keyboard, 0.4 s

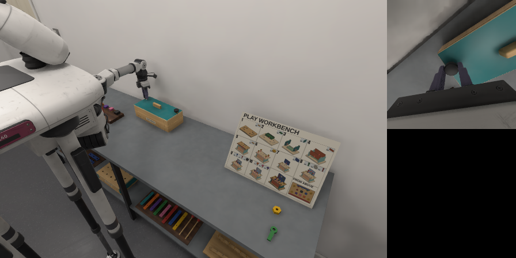R -353 710 1325, 0 100 -1, 54 -1 -84, 30. Base. Camera 1651, -2 61 80, 100 3 0

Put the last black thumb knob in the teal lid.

> e40 x10
